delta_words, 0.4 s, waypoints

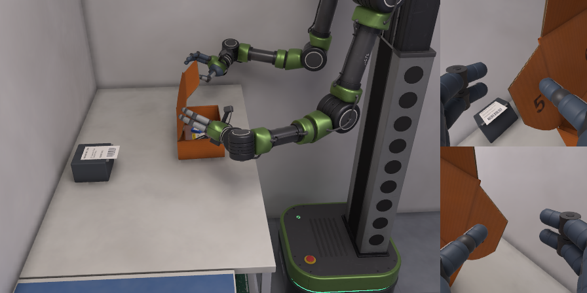R -116 693 1640, -79 -19 -59, -41 -56 72, 54, tips 0 -36 146, 12 35 147, -12 34 147. L -107 694 1263, -81 -17 55, 38 57 73, 53, tips 0 36 145, 12 -35 147, -12 -35 146. Base. Camera 892, -1 54 84, 100 2 0

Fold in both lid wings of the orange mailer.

R left 30 down 16 near 9 tipnear 2 cw 3 tipright 44 open 1t500500500i500501500m500500500 L left 29 down 16 away 6 tipaway 4 ccw 4 tipright 44 open 1t500501500i500501500m500500500 B500500500
